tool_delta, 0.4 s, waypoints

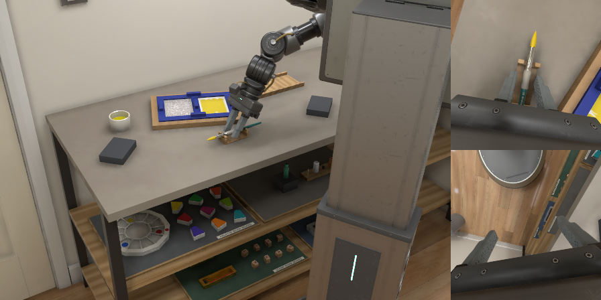R 497 715 1315, 0 100 0, -88 0 48, 110. L 19 833 1379, -42 87 -27, -54 0 84, 33. Base. Camera 1661, 0 55 84, 100 0 0

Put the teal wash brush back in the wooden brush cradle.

L500500492500500500500 B500500500
